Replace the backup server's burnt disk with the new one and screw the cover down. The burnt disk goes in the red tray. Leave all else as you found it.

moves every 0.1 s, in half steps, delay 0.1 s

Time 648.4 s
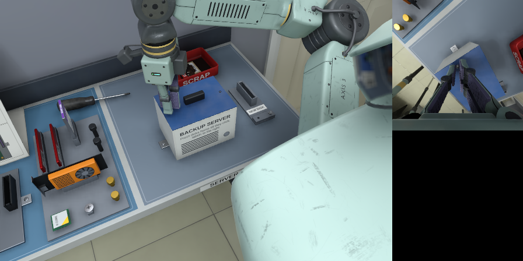C550 R481618370500600500516500599007e565584386

R501500497500580500500e517458475
R499500496500608500500e517452472
R497500495500620500500e506472484
R495500496500626500500e497490495
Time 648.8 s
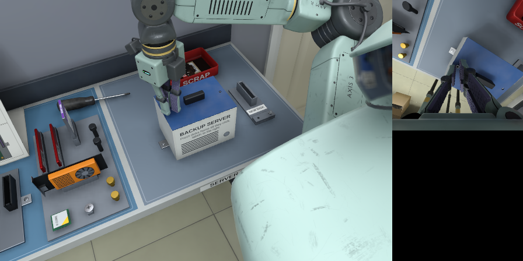C550 R480618369500600500581500558007e568577382

R493500497500630500500e492502503
R494500499500628500500e491504504
R494500502500628500500e490506507
R494500502500628500500e490508507
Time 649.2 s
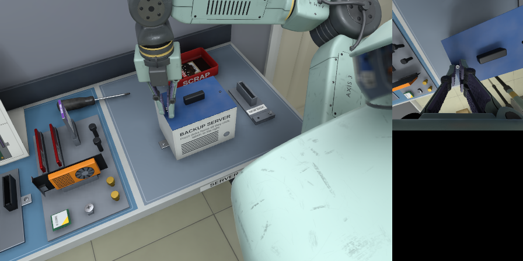C550 R479618369500600500599500483007e566577382

R495500503500628500500e490508507
R496500505500628500500e494498499
R497502507500626500500e496496498
R497502507500626500500e497500502
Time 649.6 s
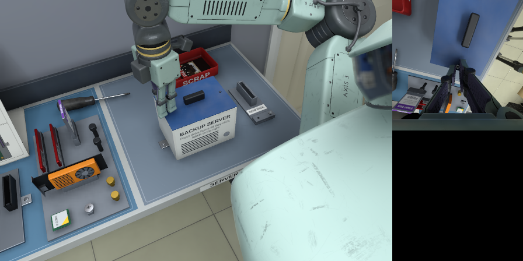C550 R478618370500600500548500412007e565578382

R498502508500628500500e497502502
R500502507500630500500e499504503
R503502508500626500500e503500498
R503502508500624500500e504500499
